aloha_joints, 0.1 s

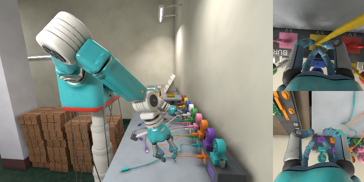R joints 95 75 -124 112 72 -33 9, 462 -362 136, 33 7 -94, 52 82 25, 34, tips 0 -24 123, 24 0 123, 0 24 123, -24 0 123. L joints 30 36 -52 92 -10 -52 32, 575 230 49, 85 0 -53, -40 65 -65, 7, tips 0 15 120, 16 0 120, 0 -5 115, -4 0 115. Torso joints 517. Base. Camera 466 -827 465, -22 96 -19, 97 22 -5
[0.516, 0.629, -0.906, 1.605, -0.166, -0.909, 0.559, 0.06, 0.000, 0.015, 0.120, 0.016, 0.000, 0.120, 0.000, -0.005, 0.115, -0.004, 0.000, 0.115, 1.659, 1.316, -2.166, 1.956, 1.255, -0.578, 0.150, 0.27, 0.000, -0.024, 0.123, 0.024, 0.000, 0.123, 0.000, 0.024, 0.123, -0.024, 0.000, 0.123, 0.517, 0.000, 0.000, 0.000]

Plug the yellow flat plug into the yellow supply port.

[0.512, 0.629, -0.899, 1.607, -0.178, -0.909, 0.562, 0.00, 0.000, -0.001, 0.109, -0.008, 0.000, 0.103, 0.000, 0.011, 0.102, 0.012, 0.000, 0.102, 1.659, 1.314, -2.166, 1.954, 1.257, -0.577, 0.149, 0.27, 0.000, -0.024, 0.123, 0.025, 0.000, 0.124, 0.000, 0.024, 0.123, -0.025, 0.000, 0.123, 0.517, 0.000, 0.000, 0.000]
